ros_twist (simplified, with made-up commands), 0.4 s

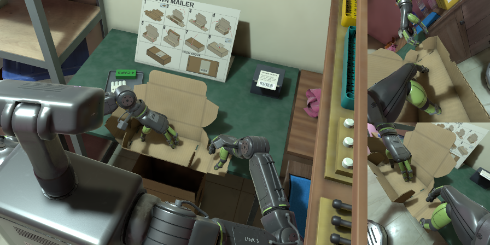R 472 -209 885, -18 30 -94, 88 48 -1, 51, tips 15 14 125, 23 77 125, 10 83 126, -10 40 66, -21 39 60. L 496 12 850, 2 -1 -100, -16 99 -1, 96, tips 14 9 123, 24 -106 124, 6 -114 125, -10 -40 66, -21 -39 60. Base. Camera -257 -344 1889, 63 22 -75, 35 -94 2

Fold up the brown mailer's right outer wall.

right_twist: {linear: {x: -0.020, y: -0.017, z: 0.000}, angular: {x: 0.00, y: 0.00, z: 0.00}}
right_gripper: {position: 0.050}
right_thumb: {thumb_x: 0.000, thumb_y: 0.000, thumb_z: 0.000}
right_index: {index_x: 0.003, index_y: 0.007, index_z: 0.002}
right_middle: {middle_x: -0.007, middle_y: -0.007, middle_z: 0.001}
right_ring: {ring_x: 0.000, ring_y: 0.000, ring_z: 0.000}
right_little: {little_x: 0.000, little_y: 0.000, little_z: 0.000}
left_twist: {linear: {x: 0.000, y: 0.000, z: 0.000}, angular: {x: 0.00, y: 0.00, z: 0.00}}
left_gripper: {position: 0.091}
left_thumb: {thumb_x: 0.000, thumb_y: 0.000, thumb_z: 0.000}
left_index: {index_x: 0.000, index_y: 0.000, index_z: 0.000}
left_middle: {middle_x: 0.002, middle_y: 0.015, middle_z: 0.002}
left_ring: {ring_x: 0.000, ring_y: 0.000, ring_z: 0.000}
left_little: {little_x: 0.000, little_y: 0.000, little_z: 0.000}
cmd_vel: {linear: {x: 0.000, y: 0.000}, angular: {z: -0.002}}
